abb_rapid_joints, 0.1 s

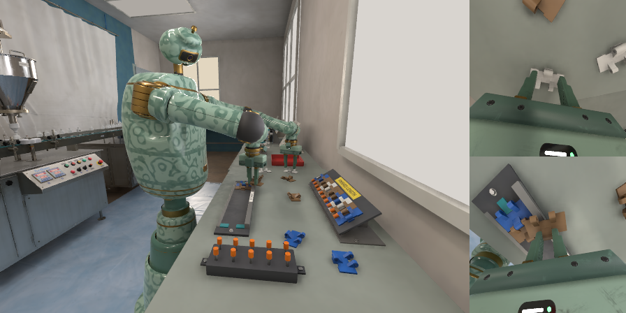R joints 82 9 -100 103 102 -97 -123, 356 28 52, 1 1 -100, 94 -35 1, 19. L joints 81 45 -94 69 111 -87 -69, 551 350 40, 0 0 -100, -87 49 0, 42. Torso joints 363. Base. Camera 405 -893 365, -13 97 -21, 99 13 -2
T_ROB_R: MoveAbsJ [81.5,8.6,-100.4,102.6,101.8,-96.6,-123.4], vmax, fine, tool0;
T_ROB_R: g_MoveTo 18.6;
T_ROB_L: MoveAbsJ [81.4,45.0,-93.7,69.2,111.0,-87.3,-68.5], vmax, fine, tool0;
T_ROB_L: g_MoveTo 41.6;
Set_torso [362.8];
Set_base [0.0,0.0,0.0];

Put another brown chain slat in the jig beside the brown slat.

T_ROB_R: MoveAbsJ [80.8,13.7,-101.4,112.6,100.6,-98.3,-135.5], vmax, fine, tool0;
T_ROB_R: g_MoveTo 12.5;
Set_base [0.0,-0.1,0.0];
